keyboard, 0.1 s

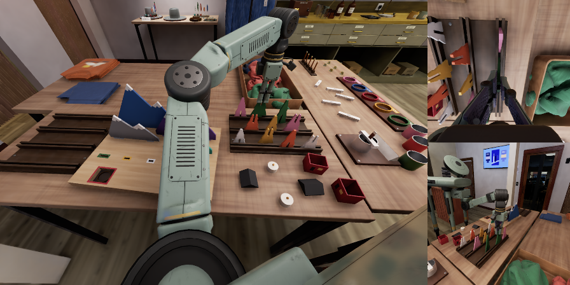R 200 338 565, 1 100 0, 3 0 100, 5. Base. Camera 1308, 0 73 68, 100 0 0

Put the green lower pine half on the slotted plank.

> a4 r20 s7 x5
